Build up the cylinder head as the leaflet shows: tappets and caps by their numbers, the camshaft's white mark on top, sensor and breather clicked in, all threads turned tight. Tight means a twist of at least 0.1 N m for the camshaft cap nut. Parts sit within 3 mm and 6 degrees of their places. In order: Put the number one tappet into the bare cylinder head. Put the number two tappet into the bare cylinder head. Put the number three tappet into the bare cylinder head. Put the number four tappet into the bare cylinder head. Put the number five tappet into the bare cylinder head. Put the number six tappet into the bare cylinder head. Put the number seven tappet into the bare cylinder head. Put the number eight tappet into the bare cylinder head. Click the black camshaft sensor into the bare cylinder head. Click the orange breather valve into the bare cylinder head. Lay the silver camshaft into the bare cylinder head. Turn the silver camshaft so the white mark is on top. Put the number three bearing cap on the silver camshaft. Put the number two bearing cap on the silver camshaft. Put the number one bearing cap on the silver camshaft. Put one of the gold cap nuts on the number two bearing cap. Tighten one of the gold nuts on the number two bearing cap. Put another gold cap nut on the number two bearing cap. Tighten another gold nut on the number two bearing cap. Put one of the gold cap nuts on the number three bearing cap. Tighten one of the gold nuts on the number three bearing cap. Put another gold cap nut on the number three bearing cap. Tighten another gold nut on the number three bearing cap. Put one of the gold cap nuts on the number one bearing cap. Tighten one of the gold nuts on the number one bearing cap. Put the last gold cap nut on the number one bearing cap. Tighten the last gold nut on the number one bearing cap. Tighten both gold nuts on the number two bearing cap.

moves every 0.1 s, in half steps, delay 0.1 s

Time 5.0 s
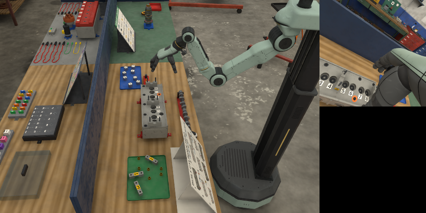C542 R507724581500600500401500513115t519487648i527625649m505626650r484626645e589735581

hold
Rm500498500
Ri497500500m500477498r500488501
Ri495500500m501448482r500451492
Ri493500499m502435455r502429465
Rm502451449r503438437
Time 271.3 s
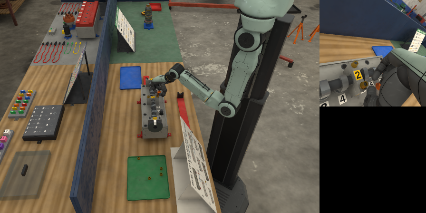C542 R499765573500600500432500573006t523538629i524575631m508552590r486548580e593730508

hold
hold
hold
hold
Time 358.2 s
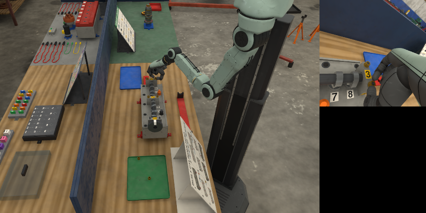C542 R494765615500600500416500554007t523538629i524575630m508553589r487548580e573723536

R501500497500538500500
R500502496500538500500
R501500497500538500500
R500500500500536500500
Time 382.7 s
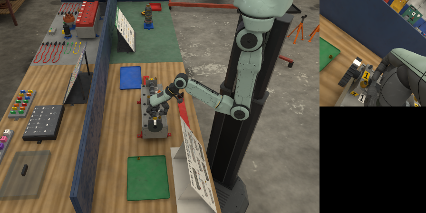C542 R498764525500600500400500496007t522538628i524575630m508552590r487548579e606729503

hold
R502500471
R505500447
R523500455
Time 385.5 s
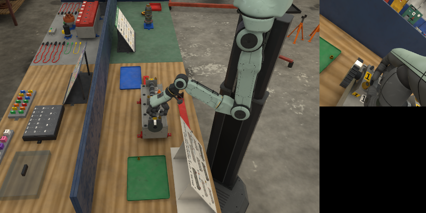C542 R498765523500600500400500496007t520537629i524575631m508552590r487548579e607729503

R541502474t509503499
R527502522
R503502554t501501499
R475502552
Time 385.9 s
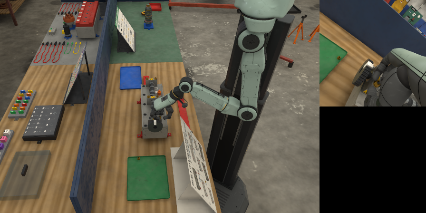C542 R504765518500600499400500495007t523538629i524575630m508552590r487548579e614728501

R462500536
R473498485
R497500446
R525500448
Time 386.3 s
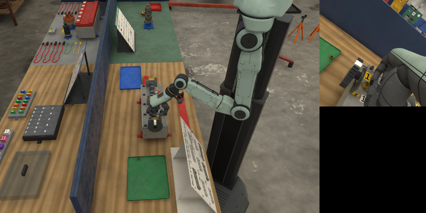C542 R498765523500600500400500496007t521538628i524575631m508552590r487548579e607729503

R542502471
R528502517t507502500
R503502554t501500500
R475502552
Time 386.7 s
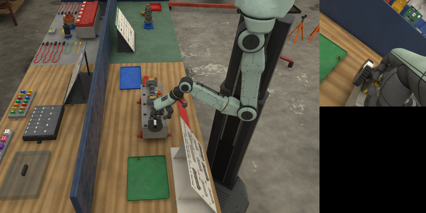C542 R504765518500600500400500495007t523538628i524575631m508552590r487548579e614728501

R462502529
R473498480
R498498443
R528500449
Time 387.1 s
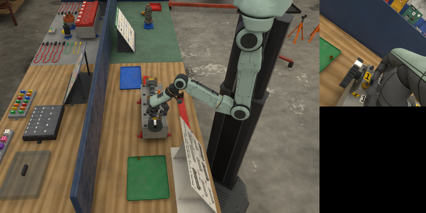C542 R498765523500600500400500496007t521537628i524575631m508552590r487548579e607729503

R542502471
R526502518t506502499
R507502553t501501500
R499502554
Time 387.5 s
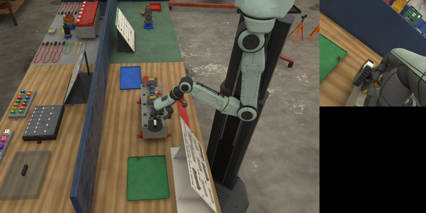C542 R504765518500600499400500495007t522537629i524575630m508552590r487548579e614728501

R503502535
Ri500497499
Ri500499500
hold
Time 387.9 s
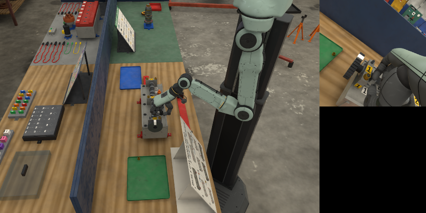C542 R504765526500600499400500496007t523538629i524575631m508552590r487548579e611728500

hold
R496500501
R496500501
hold
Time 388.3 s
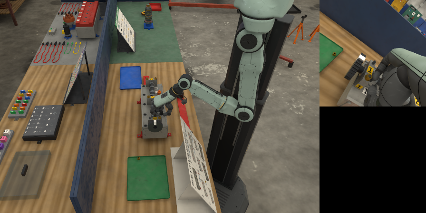C542 R503765525500600500400500496006t523538629i524575631m508552590r487548579e611728500

hold
hold
hold
R477500500
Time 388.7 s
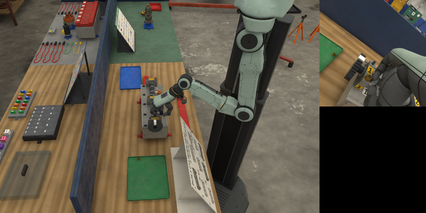C542 R503765524500600500400500496006t523538629i524575631m508552590r487548579e611728500

R459500494
R470500466
R494500445
R523502453
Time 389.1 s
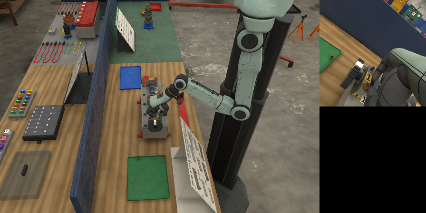C542 R498765522500600500400500496009t518536629i524575631m508552590r487548579e607729503

R541506472t510503498i500502500
R527504513t508504498i500501500
R504502550t502501499
R478500549t499500500
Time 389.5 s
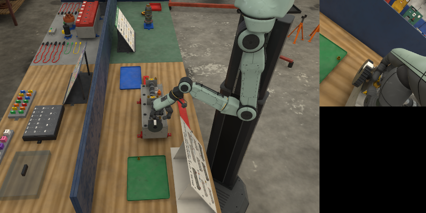C542 R503765518500600500400500495007t523538628i524575630m508552590r487548579e613728501

R463500521
R473498474
R497498441
R526500450
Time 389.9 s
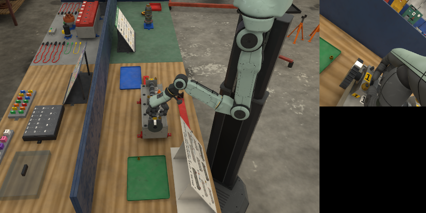C542 R497765523500600500400500496007t519537628i524575631m508552590r487548579e607729503

R544506470
R528504513t511502499
R503502548t503501500
R476502550t501500500
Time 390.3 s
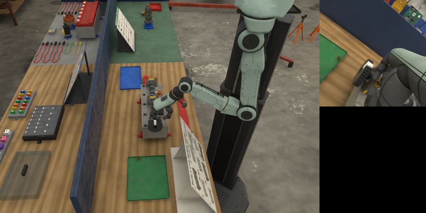C542 R503765518499600500400499495007t522538628i524576631m508552590r487548579e613728501

R463500521t499500500
R473498474
R497498441t499500500
R526500450
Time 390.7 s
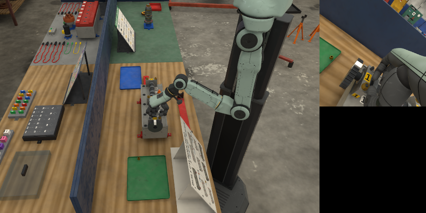C542 R497765523500600500400500496008t519537628i524575631m508552590r487548579e607729503

R544506470
R530506510t511502499
R503502548t502501500
R475500548
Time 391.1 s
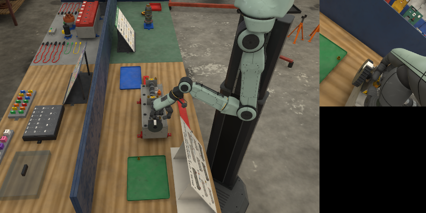C542 R503765518500600500400500495007t522538629i524575631m508552590r487548579e614728501

R462500523t499500500
R474498478
R498498443
R525500448
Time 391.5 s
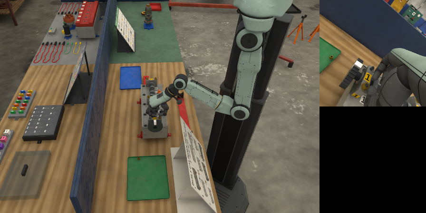C542 R497765523500600500400500496008t520537628i524575631m508552590r487548579e607729503

R544508470
R536506505t513500501
R508500544t505500500
R478500543t501500500
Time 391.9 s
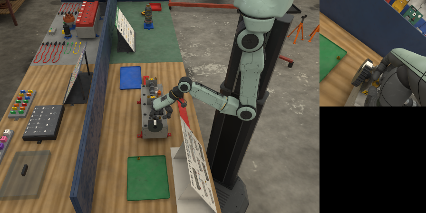C542 R503765519500600500400500495008t522538628i524577631m508552590r487548579e613728501

R462502519i500497499
R472500476t499500500
R496498444
R526500450
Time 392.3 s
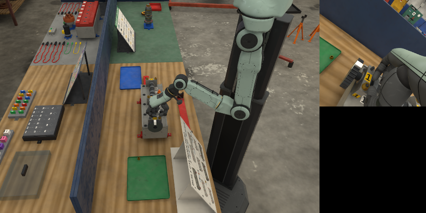C542 R497765523500600500400500496008t519536629i524575631m508552590r487548579e607729503

R544506468
R530504510t511502499
R506500549t503501500
R488500547t501500500
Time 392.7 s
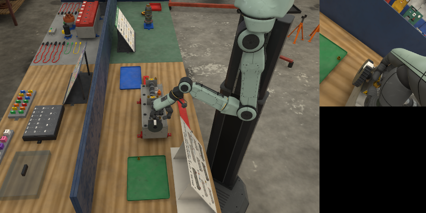C542 R503765518500600500400500495007t522538628i524575631m508552590r487548579e613728501

R478498538503500501500t499500501i499501501
R482498526501490502500
R494500500497476499500i499502501
R500500483500468500500i499500500
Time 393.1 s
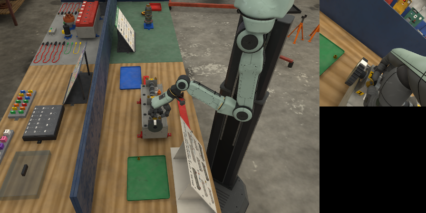C542 R500765523500600500400500491006t523538629i524575631m508552590r487548579e609729502

R501500480500468500500
R500500489500480500500
hold
Rt500500499
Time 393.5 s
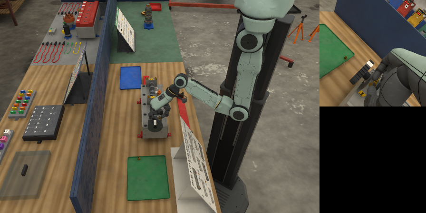C542 R500765520500600500405500470007t523538629i524575631m508552590r487548579e605729503

hold
hold
hold
R502500499
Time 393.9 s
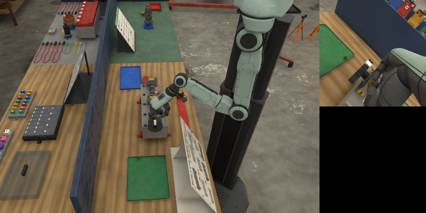C542 R500765520500600500405500470007t522538629i524575631m508552590r487548579e605729503

R503500501
hold
hold
hold
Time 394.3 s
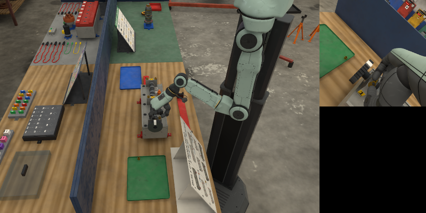C542 R501765520500600500405500470007t522538628i524575631m508552590r487548579e605729502

R502500499500498500500t500501500i500498500
Rt500504500i501495500
hold
Ri501495500
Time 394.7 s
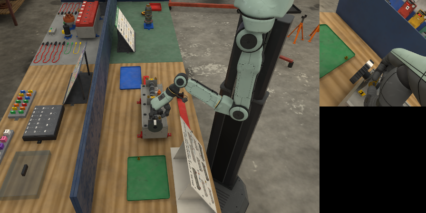C542 R501765520500600500405500469005t523539628i524573631m508552590r487548579e605729502

Rt500498500i501495500
Rt500507496i501491495m500500498r500500499
Rt502517491i503483489m500499496r500500496
R500502500500504500500t503525485i505478483
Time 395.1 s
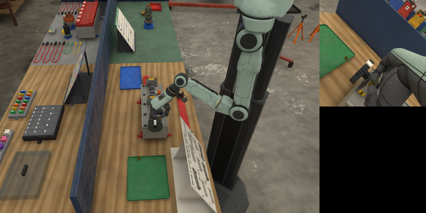C542 R501765520499600500405500469002t523540628i525569631m508552589r487548579e605729502

R501500502500516500500t503524486i504479485m500500496r500500496
R501500502500528500500t503525486i504477485m500500496r500500497
R501500504500536500500m500500496r500500497
R502500506500538500500i504477484m500500496r500501497
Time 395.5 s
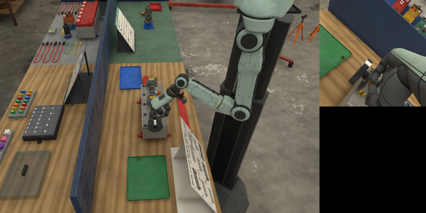C542 R501765520500600500402500481000t522542628i525568630m508552584r487548575e608729502

R501500508500536500500t505525485m500500496r500501497
R504502511500536500500
R504502511500538500500m500500497r500501497
R505502513500536500500
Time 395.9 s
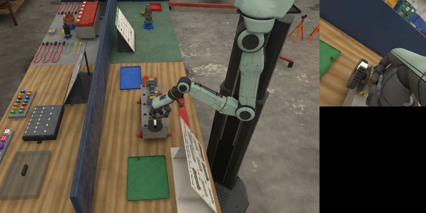C542 R501765520499600499400499508000t520542628i525569631m508552579r487549571e613728502

R505502513502524499500m500501498r500501498
Rt507525485r500501498
R505502513499504498500
Rm500501499r500501499
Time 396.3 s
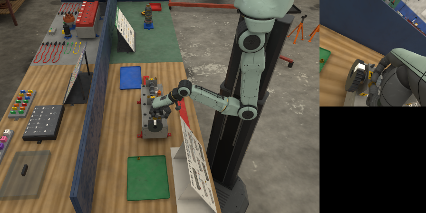C542 R501765520499600500403499525000t520542628i526569631m508553577r487551568e615728503

hold
hold
R503502507t503513493i501487492
R503502503t500499500i500499500m500499501
R503502503500504500500i501500500
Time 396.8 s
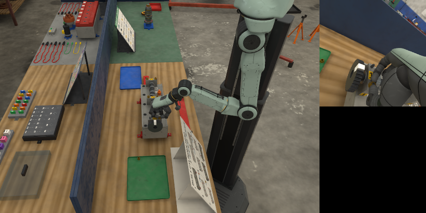C542 R501765520499600500403500525000t519542628i525569631m508554576r487551567e614728503

Rt500499500i501501500
R502502499500500500500t500499500i501502500
R500502500499496498500t500498500
R500502500499498498500t500494500i500505500r500499501
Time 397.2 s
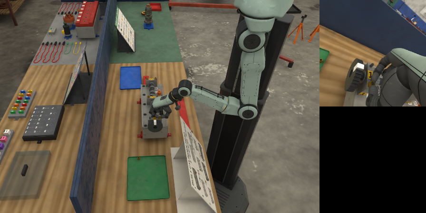C542 R501765521499600500404499526002t520541628i526570631m508553577r487551567e615728503

R500500500500502500500t501495500i498506499m500500506r500498506
Rt502497500i498505499m500500507r500497508
Rt502501501i498502500m500500507r500497508
R500500500i499500500m500500507r500499506
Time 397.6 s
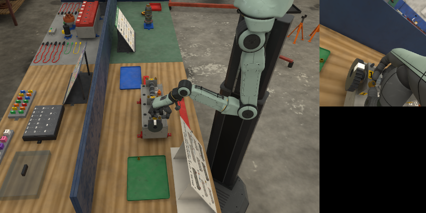C542 R501765521500600500403500526009t521536628i524576630m508552582r487549572e615728503

Rr500500504
Rm500500504r500501503
hold
R501498502r500500501
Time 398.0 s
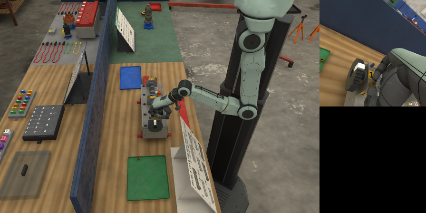C542 R501765521500600500403500526008t522537629i523576630m508552588r487548579e615728503

R500498504
hold
Rm500500501
hold
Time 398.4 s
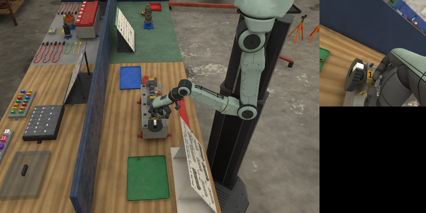C542 R501765521500600500403500526008t522537629i523576630m508552589r487548580e614728503

hold
R502478499
R499456496500502500500
R482458481502512499500
R465472464505524496500
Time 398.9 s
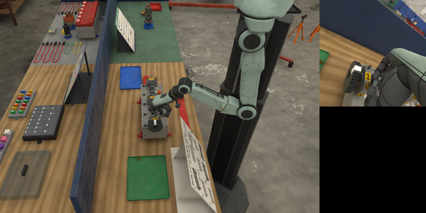C542 R501760521499600500404500527008t522537629i523576630m508552590r487548580e613728504

R457478454506530498500
R455488449507532497500
R453496443509532496500
R451498439510532498500
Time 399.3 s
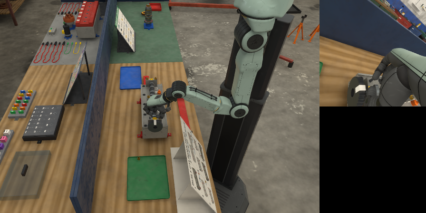C542 R493756512502600504411500546008t522537629i523576630m508552590r487548580e601729507

R449510440509534496500
R446526441509538495500
R447536445509538495500
R453546456506536493500
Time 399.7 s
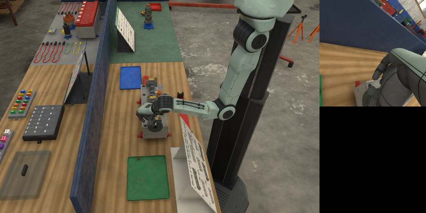C542 R482758499506599511427497569008t522537629i523576630m508552590r487548580e581729502

R461552466502534495500
R465556470502532495500
R476562475500530496500
R483566477499530498500
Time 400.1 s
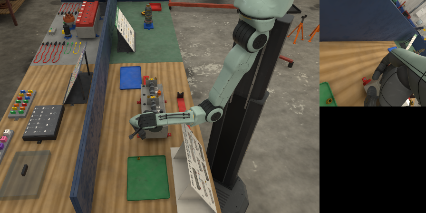C542 R473769490514598512448497585008t522537629i523576630m508552590r487548580e563724493

R487568477497532499500
R499572479497534499500
R514580482496536501500
R523580483497536503500
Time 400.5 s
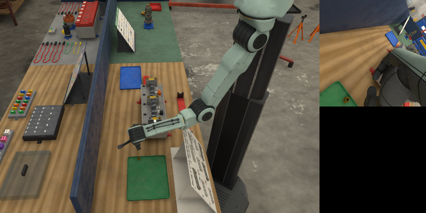C542 R471785485518598508471498596008t522537629i523576630m508552590r487548580e552718487

R527566487497530503500
R524546491497522503500
R514524497
hold
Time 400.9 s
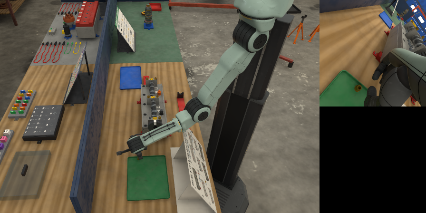C542 R476800482517598502493499600008t522537629i523576630m508552590r487548580e547715485

R500500500
hold
hold
R497502499
R490516495
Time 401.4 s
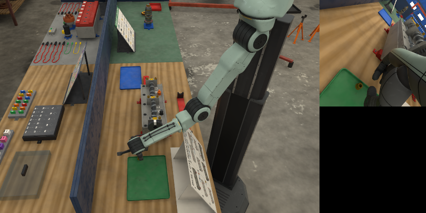C542 R477800482517599501494500600008t522537629i523576630m508552590r487548580e547715485

R482530492500496500500
R487538494
R495536498
R497520499
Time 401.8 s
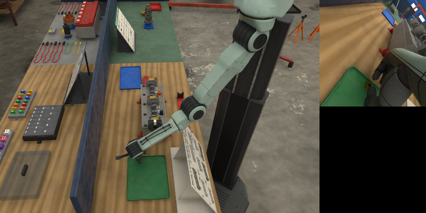C542 R474807481517598502492499600008t522537629i523576630m508552590r487548580e540710482

hold
R502504499i500500502
hold
hold
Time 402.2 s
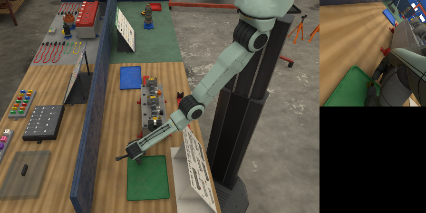C542 R474808481517599502492499600007t522537629i524575629m508552590r487548580e538708480

Rt500504499i500497501
Ri500496501
Rt500504500
R502504499499498498500t500503500i500496501
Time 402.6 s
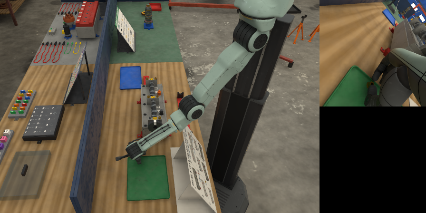C542 R474808481517599502492499600003t522541628i524572629m508552590r487548580e538708481

Ri500496501
R503504497t500503500
R502504489500496500500t500499500i500501501
R503504480500492500500t500501499i500499500m500500498r500500499
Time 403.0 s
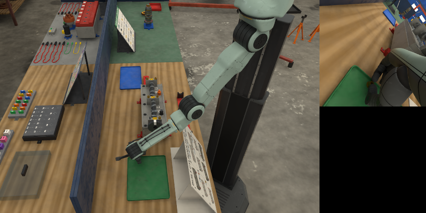C542 R474808480517599502491499600000t522543629i524569630m508552590r487548580e538708481

R505502474499490498500i500499499m500499496r500500496
R505498473499488498500t500502499i500497499
R502496471500488500500m500500496r500500496
R503498473500490500500m500500496r500500497
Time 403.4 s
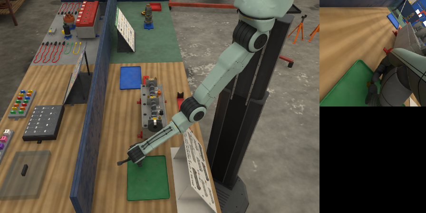C542 R474808475517598503483500599000t522543628i524569630m508551586r487548576e540709479

R502500482498492501500t501502499m500500496r500500497
R500506489t501503499m500500497r500501497
R500510496500498500500m500501498
R501512497m500501498r500501498
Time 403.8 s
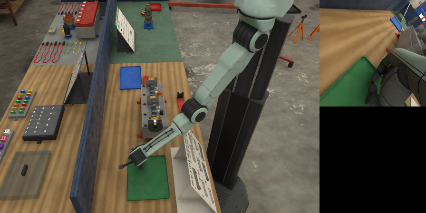C542 R474808471517599504478500598000t522543628i524569630m508552582r487549572e541709477

R503512501
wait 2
Rt500501500i500498499
Rt500500501i500499500
Rt500499500i500501500
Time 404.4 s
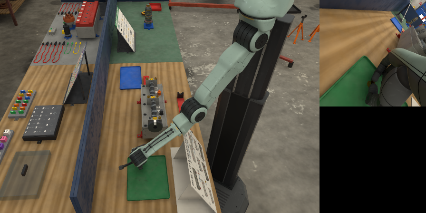C542 R474809471516599504478500598000t522543627i524570630m508553580r487550571e540708476

hold
Rt501498500i500502500
hold
Rt500496500i499504500
